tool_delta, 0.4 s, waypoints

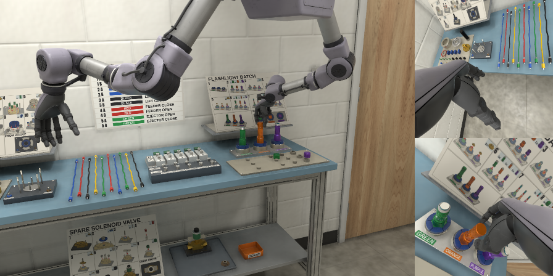R 255 396 1601, 2 100 0, -34 1 94, 22, tips 15 21 124, 23 73 126, 5 44 74, -11 40 66, -27 38 59. L -431 262 963, 32 93 -19, 78 -37 -51, 96, tips 15 12 123, 26 -105 124, 5 -106 125, -16 -106 122, -40 -102 103. Base. Camera 1402, -1 28 96, 100 3 0

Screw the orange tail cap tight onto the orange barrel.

R500504499499501415500t500500501i500500500m500500500r500500499l500500499 L500500500500500500500 B500500500
